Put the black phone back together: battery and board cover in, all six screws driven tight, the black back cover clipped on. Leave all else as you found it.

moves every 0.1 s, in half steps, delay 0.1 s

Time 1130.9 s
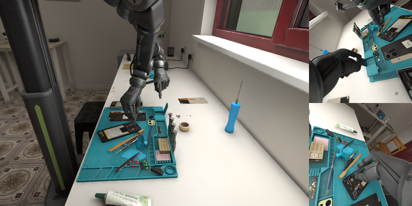C527 R481587396509600500442505419001t511532604i520547606m505544604r492534552l482534547e491482376 L505583447495600499462499592000t528435579i524411604m505467554r492468549l482469546e462491510

hold
hold
hold
hold
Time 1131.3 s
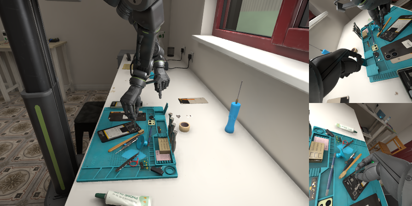C527 R481587396509600500442505419001t511532604i520547606m505544604r492534552l482534547e491482376 L505583447495600499462499592000t528435579i524411604m505467554r492468549l482469546e462491510

hold
hold
hold
hold
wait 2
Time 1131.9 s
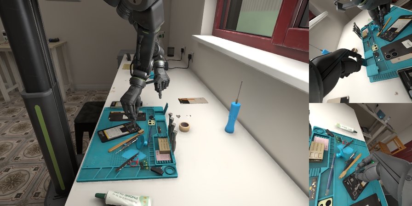C527 R481587396509600500442505419001t511532604i520547606m505544604r492534552l482534547e491482376 L505583447495600499462499592000t528435579i524411604m505467554r492468549l482469546e462491510

R498496502
R498494502
R498494502
R498494502
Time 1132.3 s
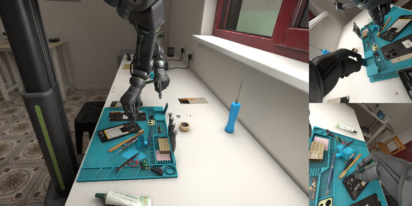C527 R482586396509600500442505419001t511532604i521547606m505544604r492534552l482534547e491481376 L506583447495600499462499592000t528435579i524411604m505467554r492468549l482469546e462491510

hold
hold
hold
hold
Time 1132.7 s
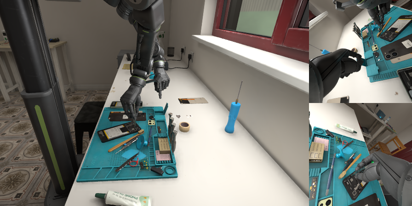C527 R482586396509600500442505419001t511532604i521547606m505544604r492534552l482534547e491481375 L506583447495600499462499592000t528435579i524411604m505467554r492468549l482469546e462491510

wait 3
R496502501
R496506501
hold
hold
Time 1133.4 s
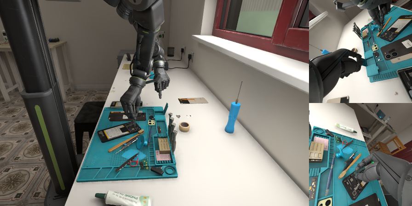C527 R481587396509600500442505419001t511532604i520547606m505544604r492534552l482534547e491482376 L506583447495600499462499592000t528435579i524411604m505467554r492468549l482469546e462491510

hold
hold
hold
hold
